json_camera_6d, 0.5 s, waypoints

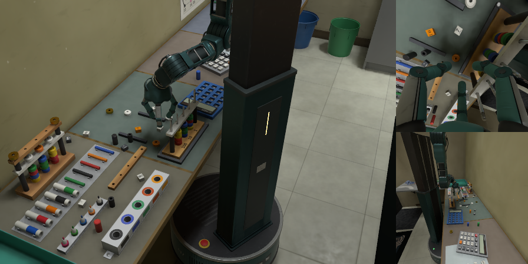R -133 -50 1456, 0 74 67, 88 32 -35, 48, tips 0 -32 152, 28 16 153, -27 16 152. Base. Camera 1008, 0 -77 -63
{"arm": {"position": [-0.133, -0.050, 1.456], "rotation": [0.476, -0.593, 0.650, 0.880, 0.320, -0.352], "gripper": 0.048, "thumb": [0.000, -0.032, 0.152], "index": [0.028, 0.016, 0.153], "middle": [-0.027, 0.016, 0.152]}, "base": [0.000, 0.000, 0.000]}

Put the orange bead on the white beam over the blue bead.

{"arm": {"position": [-0.154, -0.001, 1.487], "rotation": [0.505, -0.576, 0.643, 0.863, 0.341, -0.372], "gripper": 0.048, "thumb": [0.000, -0.031, 0.152], "index": [0.027, 0.016, 0.153], "middle": [-0.027, 0.016, 0.152]}, "base": [0.000, 0.000, 0.000]}
